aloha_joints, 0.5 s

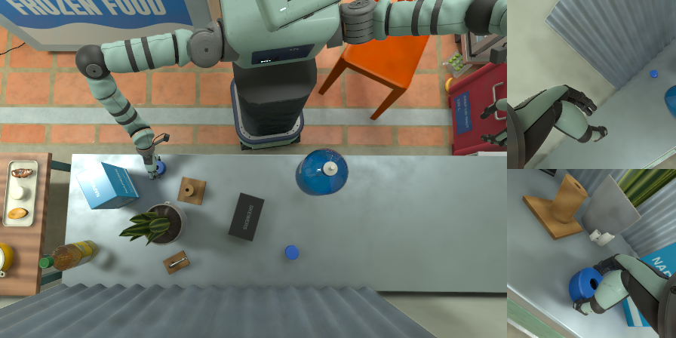R joints 66 107 -113 112 -9 -21 130, 366 -518 738, 0 0 -100, 98 -19 0, 55, tips 13 11 104, 18 80 107, 3 76 105. L joints 139 86 -74 75 146 -128 63, 478 359 1324, 0 0 -100, -100 10 0, 32, tips 13 -17 104, 18 -62 105, 4 -62 105. Torso joints 185. Base. Camera 574 -143 1941, -12 1 -99, 14 99 -1
[2.426, 1.497, -1.297, 1.305, 2.548, -2.228, 1.104, 0.40, 0.013, -0.017, 0.104, 0.018, -0.062, 0.105, 0.004, -0.062, 0.105, 1.152, 1.867, -1.964, 1.959, -0.156, -0.369, 2.273, 0.68, 0.013, 0.011, 0.104, 0.018, 0.080, 0.107, 0.003, 0.076, 0.105, 0.185, 0.000, 0.000, 0.000]

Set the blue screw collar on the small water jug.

[2.427, 1.498, -1.297, 1.306, 2.549, -2.228, 1.104, 0.39, 0.013, -0.017, 0.104, 0.018, -0.062, 0.105, 0.004, -0.062, 0.105, 1.198, 1.931, -1.959, 1.998, -0.032, -0.313, 2.082, 0.48, 0.013, 0.025, 0.102, 0.018, 0.075, 0.107, 0.003, 0.065, 0.104, 0.185, 0.000, 0.000, 0.000]
